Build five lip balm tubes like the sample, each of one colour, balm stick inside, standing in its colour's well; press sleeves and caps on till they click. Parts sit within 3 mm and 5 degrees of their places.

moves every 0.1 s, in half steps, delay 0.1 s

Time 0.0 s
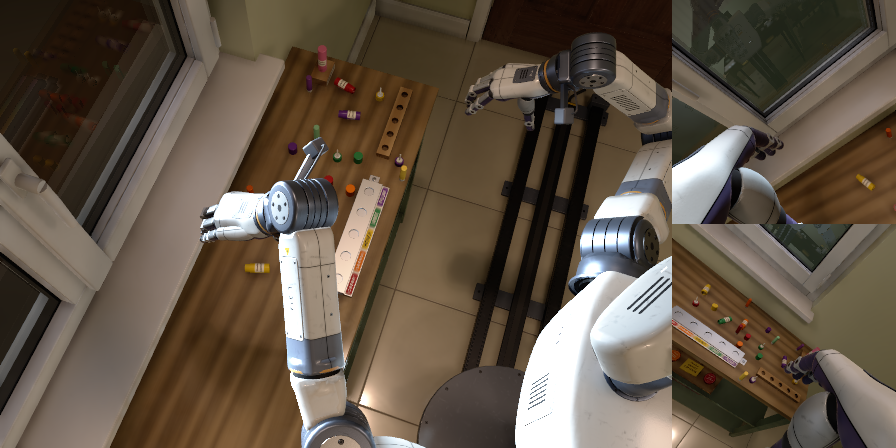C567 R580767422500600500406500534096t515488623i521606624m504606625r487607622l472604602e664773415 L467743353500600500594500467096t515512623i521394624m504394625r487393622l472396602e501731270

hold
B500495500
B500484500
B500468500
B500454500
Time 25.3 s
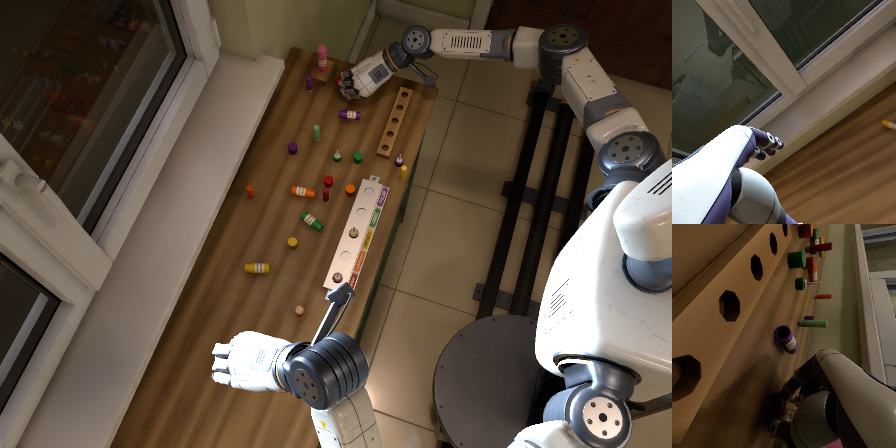C567 R510842493442571540443500418008t515529624i516561625m507544574r490540565l479539559e620777466 L475743300500600500594500467096t515512623i521394624m504394625r487393622l472396602e524743229

R497448480495502495500m500500497r500500497l501500497
R497434458489504489500t501519494m500500497r500500497e512446515
R493434428480508484500i503482493m500500497l501500498e504436516
R491440402473510479500m500500497r500500497l500500498
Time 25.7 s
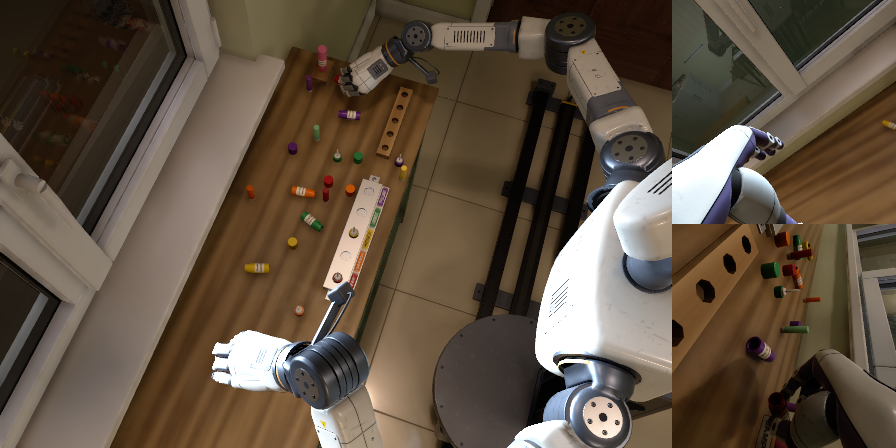C567 R510832487446575538442499419006t515531624i516560625m507544570r490540561l479539555e621771468 L475743300500600500594500467096t515512623i521394624m504394625r487393622l472396602e524743229

R489456386469512476500m500500497l500500498
R489470382464514474500
R487480381462514473500t502519494m500500497r500501497l500501498
R487486383462514471500
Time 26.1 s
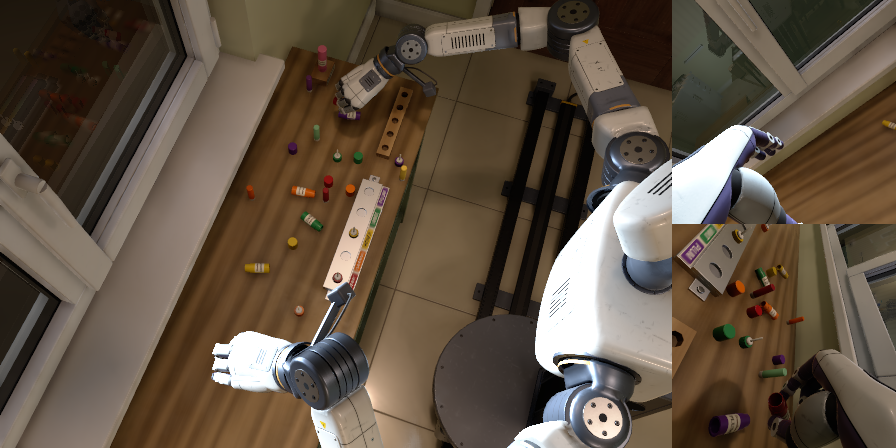C567 R508824463464591522434491426006t515531624i516560625m507544566r490540559l479539553e618760469 L475743300500600500594500467096t515512623i521394624m504394625r487393622l472396602e524743229

R487488383462514471500m500500497e455482494
R489490386462516471500e453484492
R488488389460516471500t503519494m500501498r500501499l500501499e452486490
R488490389460516469500
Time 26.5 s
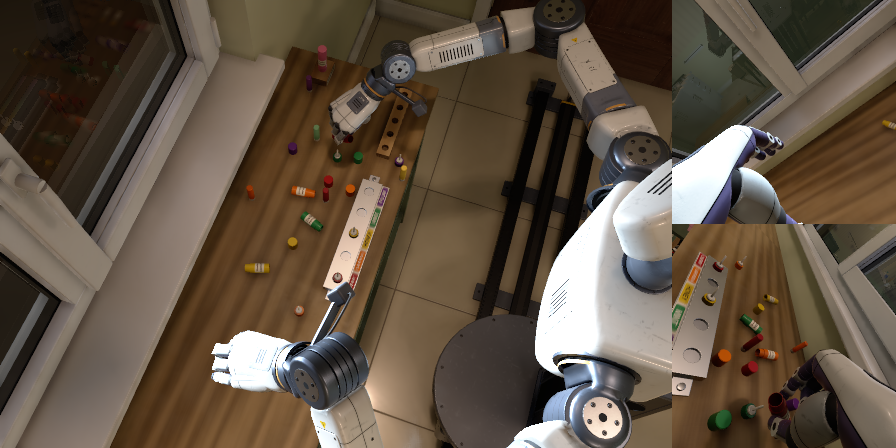C567 R507823442481598504426488434006t515531624i516560625m507544563r490541557l479540552e612758468 L475743300500600500594500467096t515512623i521394624m504394625r487393622l472396602e524743229

R488490391460514469500
R488492389460514469500r499502499l500501500
R490492390462514471500
R490494388462514471500e453508480
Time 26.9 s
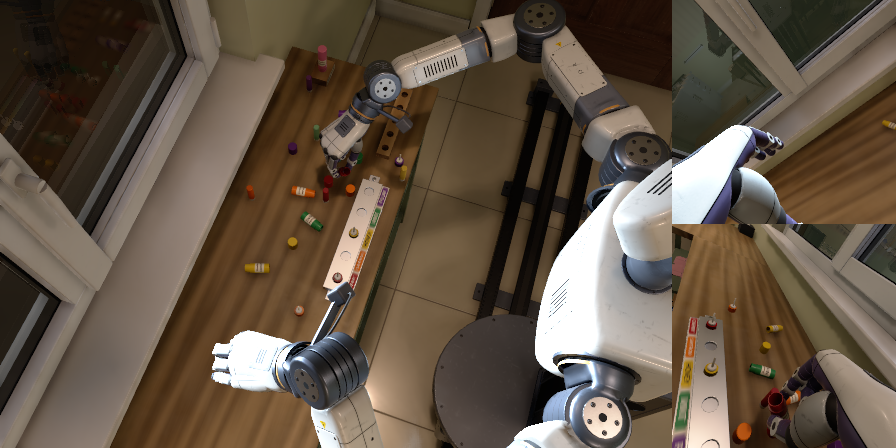C567 R505821420501598478417488445007t516531624i516560625m507545562r490543556l478542551e602758465 L475743300500600500594500467096t515512623i521394624m504394625r487393622l472396602e524743229

R489492386462514473500e451506478
R489494382464514472500e448508474
R488494380464514472500e450514472
R490496378466514474500e448516469
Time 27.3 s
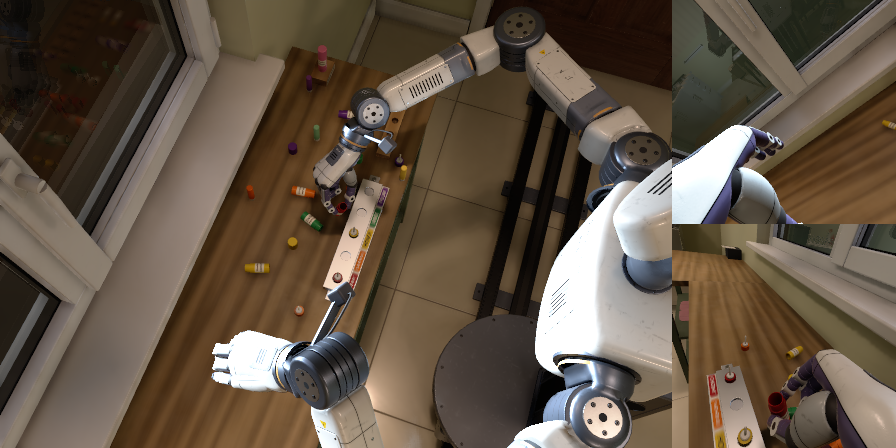C567 R504819394517586452410494457007t516531624i516560625m507545562r490543556l478542551e590760460 L475743300500600500594500467096t515512623i521394624m504394625r487393622l472396602e524743229

R491500382469512478500e451520468
R492506392473510481500
R493512414480508484500
R494518440489506491500
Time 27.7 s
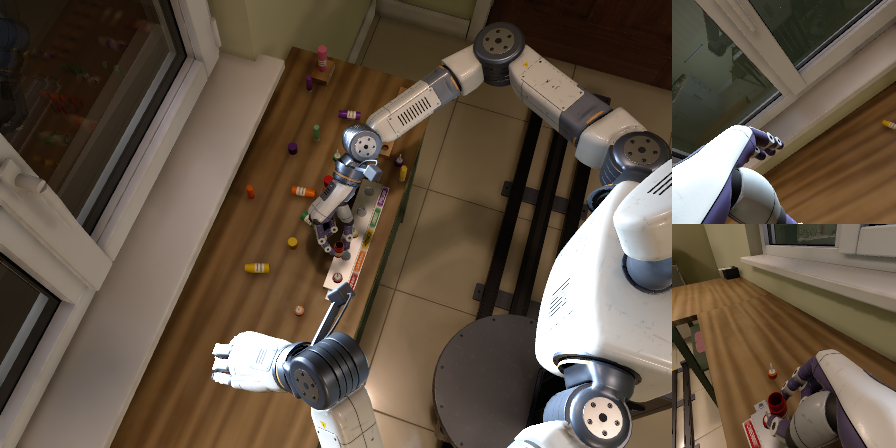C567 R503819374524574437407499463007t516531624i516560625m507545562r490543556l478542551e583763455 L475743300500600500594500467096t515512623i521394624m504394625r487393622l472396602e524743229

R497518464493502495500
hold
hold
R500500502
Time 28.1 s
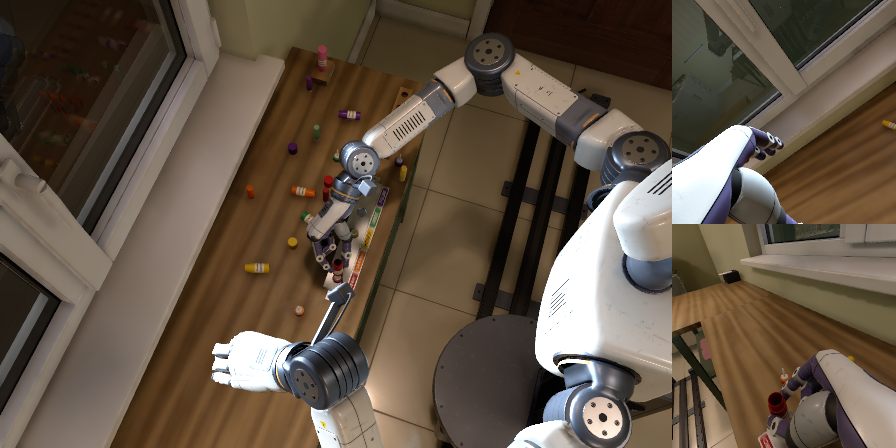C567 R502821368525571434406500465007t516531624i516560625m507545562r490543556l478542551e579767452 L475743300500600500594500467096t515512623i521394624m504394625r487393622l472396602e524743229

hold
R500502500
R500514500502500502500
R500528500504500501500
R502538500
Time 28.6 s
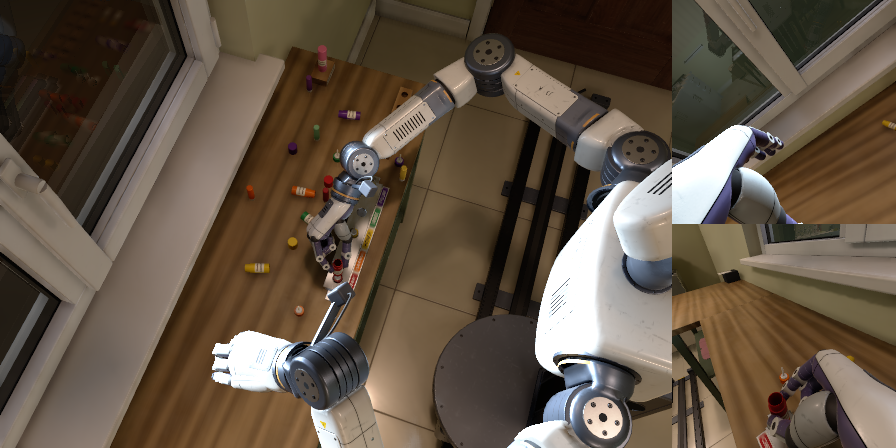C567 R502823368525571434406500465007t516531624i516560625m507545562r490543556l478542551e579767451 L475743300500600500594500467096t515512623i521394624m504394625r487393622l472396602e524743229

R500536500
R500526500
R500518500
R500512500502500500500e496498497
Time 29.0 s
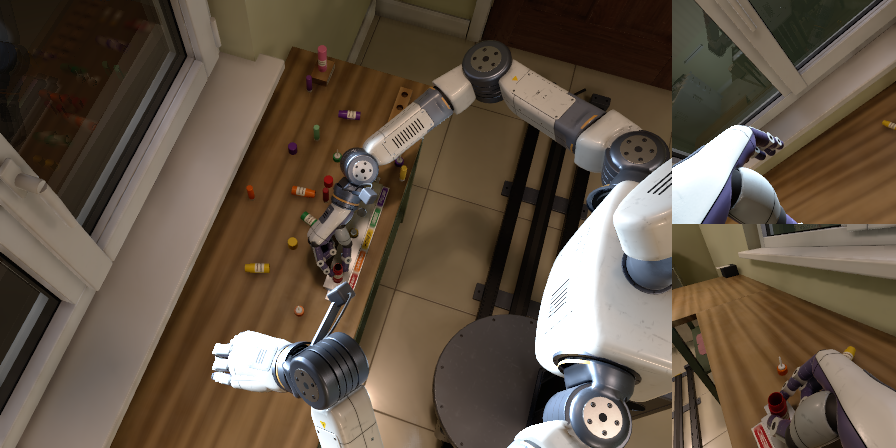C567 R502829368525572435406500465007t516531624i516560625m507545562r490543556l478542551e579771450 L475743300500600500594500467096t515512623i521394624m504394625r487393622l472396602e524743229

R500510500t502514496i502487496e498496498
R500506500t500505499i500495499e498498498
R500506500t500499500i500501500e502504500
Rt500497500i500503500e500502500
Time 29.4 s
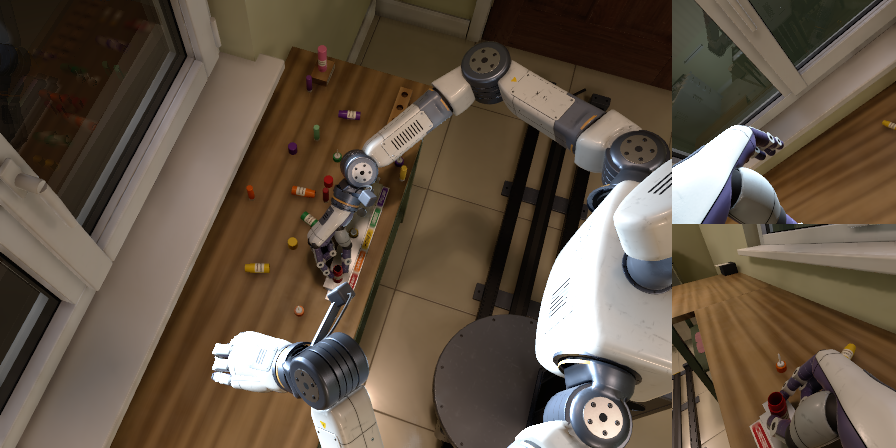C567 R502831368525572436406501465009t516530624i516562625m507545562r490543556l478542551e578771450 L475743300500600500594500467096t515512623i521394624m504394625r487393622l472396602e524743229

Rt500495500i500505500
Rt499494500i499507500m500499505r500498504l501498503
R500500500t499496500m500498507r500499503l500499503
Rm499499508r500498507l501498505
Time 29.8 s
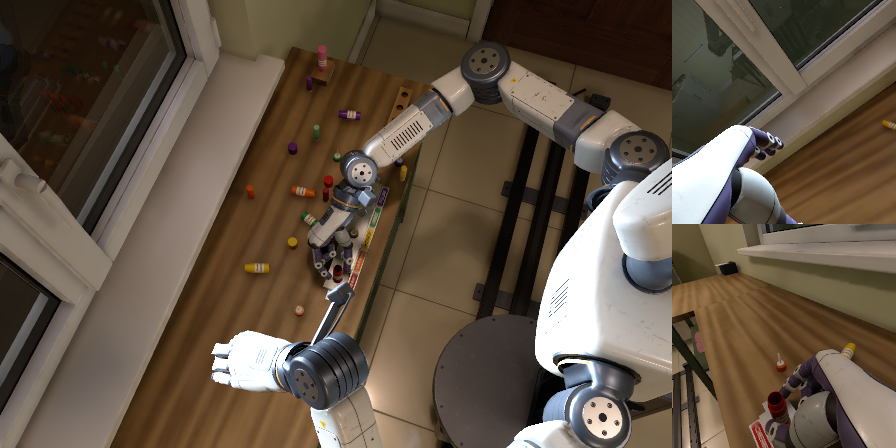C567 R502831368525572436406501465016t516525624i516568625m507544565r490542558l478541552e578771450 L475743300500600500594500467096t515512623i521394624m504394625r487393622l472396602e524743229

Rm499500506r500500504l500499503
Rm500500502r500500502l500500502e514528500
Rm500500502r500500502l500500502e520546497
Rm500500502e524554495
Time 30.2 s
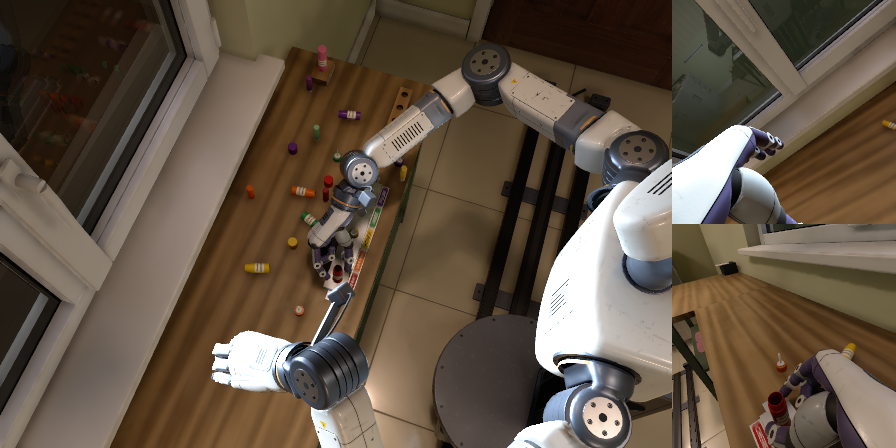C567 R502831368525572436406501465018t515524624i515570625m506543571r490541562l478540557e580775450 L475743300500600500594500467096t515512623i521394624m504394625r487393622l472396602e524743229

Rr500500502e519550491
Rm500500502r500500502l501500502e521554489
Re520556485
Re520558481
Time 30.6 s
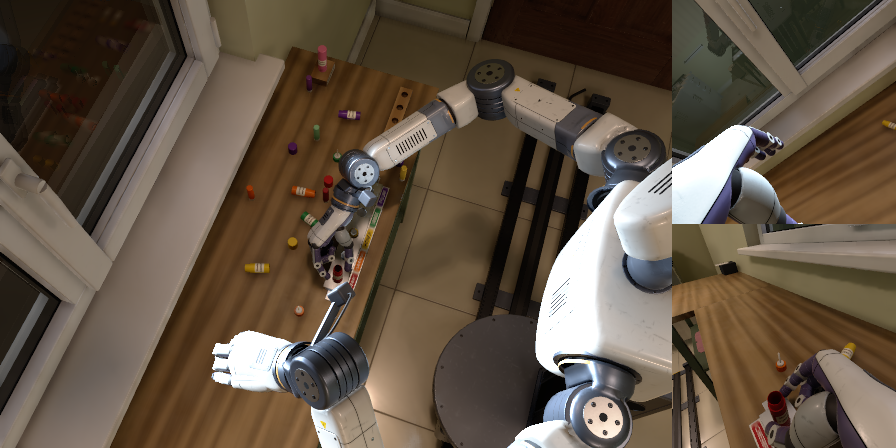C567 R502831368525572436406501465018t515524624i515570625m506543574r490541565l478540559e583783448 L475743300500600500594500467096t515512623i521394624m504394625r487393622l472396602e524743229

Rr500499501e519556477
Re519558473
R503494496506502501500t500494500i500506500e516542480
R509484491519508506500e512514498
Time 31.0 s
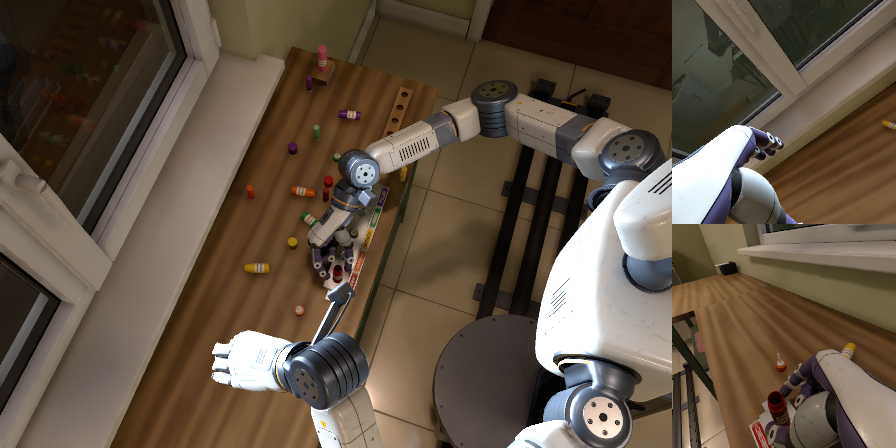C567 R502831368525572436406501465018t515523624i515570625m506543574r490540566l479540559e586794444 L475743300500600500594500467096t515512623i521394624m504394625r487393622l472396602e524743229

R516476484532514510500l500499500
R523476479540518513500
R525486477544518512500
R525494477542518513500
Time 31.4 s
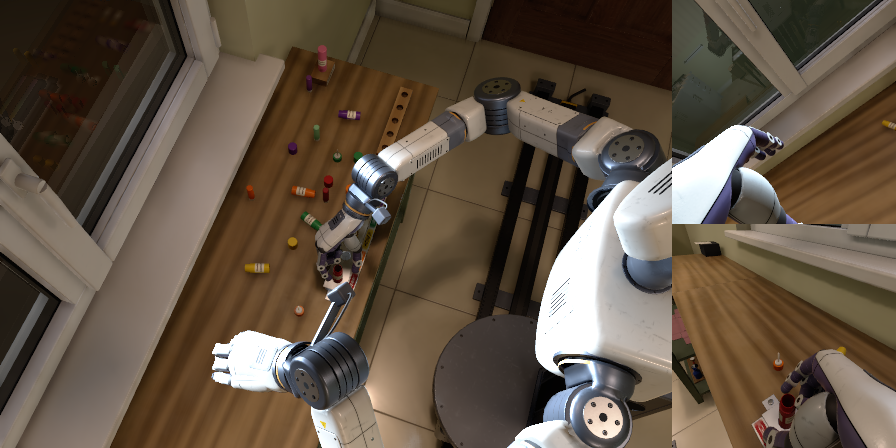C567 R505828365514586451403501474027t515518624i515576625m506543574r490540566l478539559e588793446 L475743300500600500594500467096t515512623i521394624m504394625r487393622l472396602e524743229

R516506482532514510500
R509514491517508506500
R502520498
R502524502
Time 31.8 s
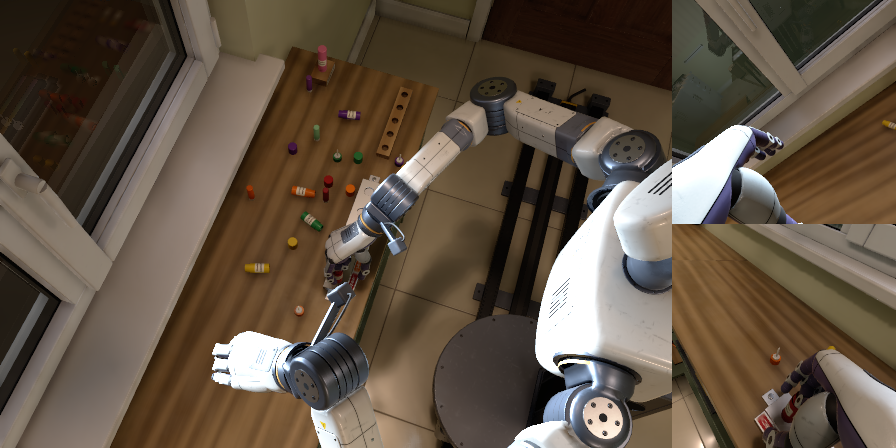C567 R508829363506594466402500482027t515518624i515576625m506543574r490540566l478539559e586792445 L475743300500600500594500467096t515512623i521394624m504394625r487393622l472396602e524743229

R502524502
R504532501
R504536501
R504536501m500500501
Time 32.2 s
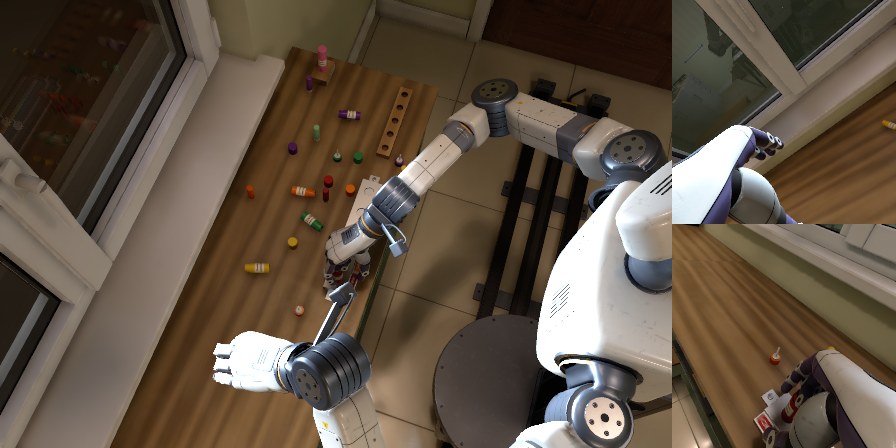C567 R507830363503594466402497482027t515518624i515576625m506544573r490540566l478539559e586793444 L475742300500600500594500467096t515512623i521394624m504394625r487393622l472396602e524743229

R506536503
Rm500500502
R506528503m500500503
R504514501
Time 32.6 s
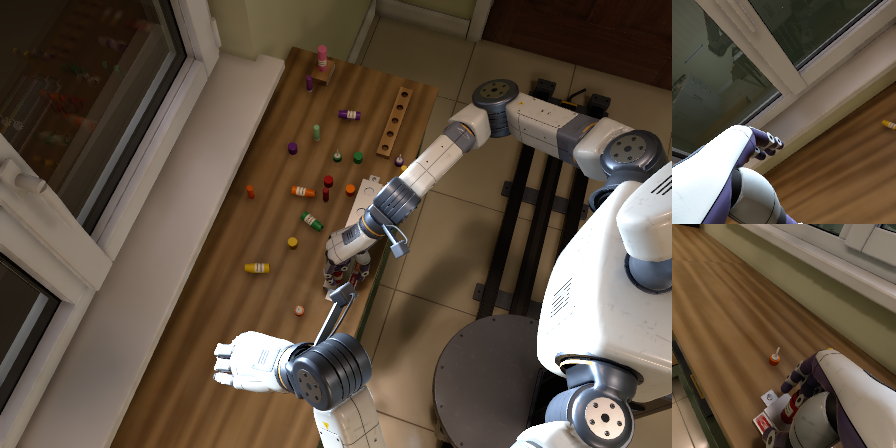C567 R507830363502594467402496482027t515518624i515576625m506544573r490540566l478539559e587794444 L476742300500600500594500467096t515512623i521394624m504394625r487393622l472396602e524743229

R502494502
R500468500
R500456500
hold
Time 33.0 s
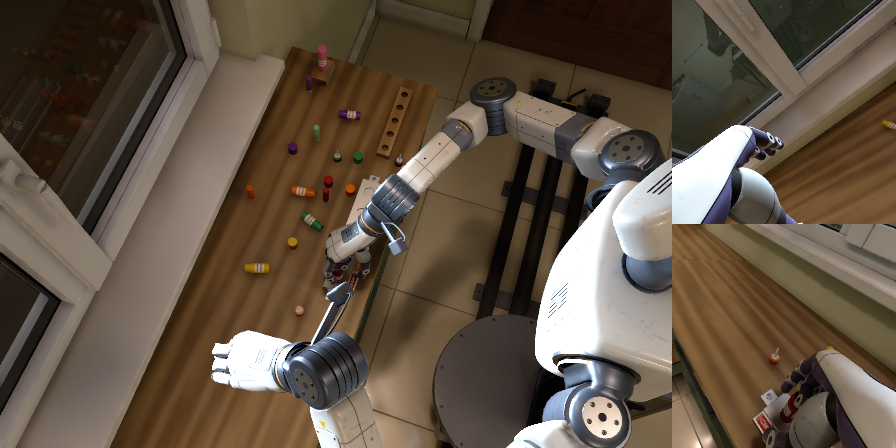C567 R508827363505594467402499482027t515518624i515576625m506543575r490540566l478539559e586793445 L475743300500600500594500467096t515512623i521394624m504394625r487393622l472396602e524743229

R502488500m500500499
hold
hold
hold
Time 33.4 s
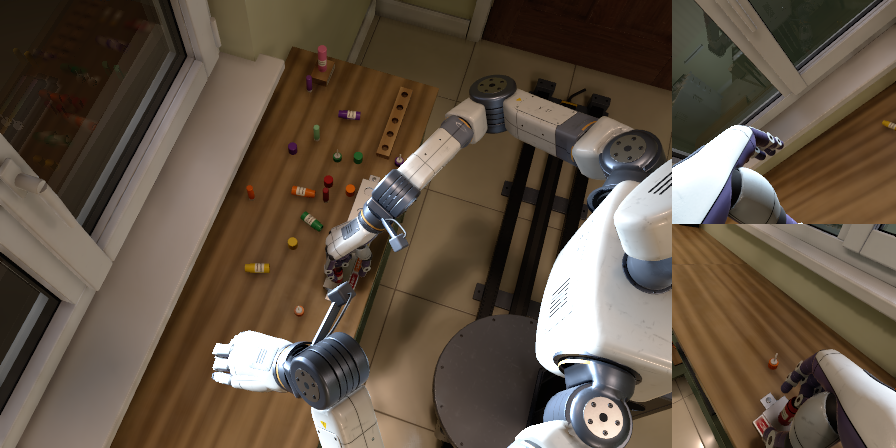C567 R508824363506594466402500482027t515518624i515576625m506543575r490540566l478539559e585791445 L475743300500600500594500467096t515512623i521394624m504394625r487393622l472396602e524743229

hold
R499482508502502500500t500503500i500498500
R495466523t501509499i501491499m500500498r500500498l501501499
R487462554508506501500t500503500i500497500m500500499r500500499l501500500
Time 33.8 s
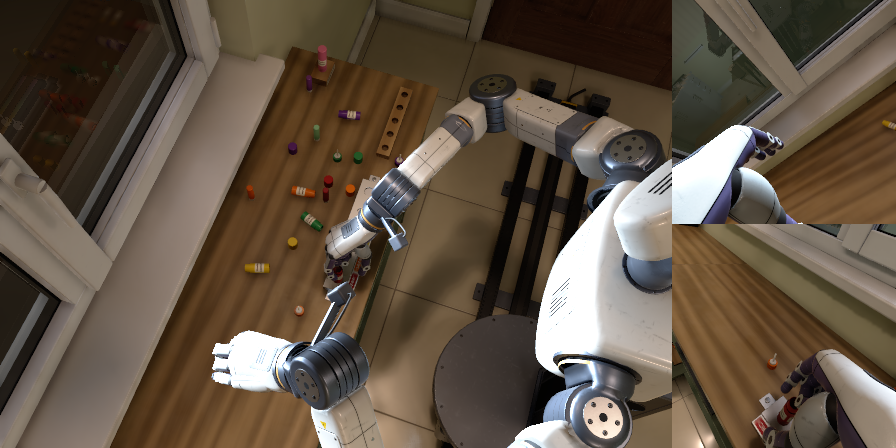C567 R508822364506594467402500483025t515519624i515575625m506543574r490540566l478539559e585790445 L475743300500600500594500467096t515512623i521394624m504394625r487393622l472396602e524743229

R483474583514510500500t500509499i500491499m500500498r500501498l500501498
R476488610522516501500t499500500i499500500m500500501r500500501l500500501e519462534
R474502626528520500500t500507499i500492499m500500499r500500499l500500499e522464533
R473516633531522502500t500501500i500498500m500500501r500500501l500500501e524470529
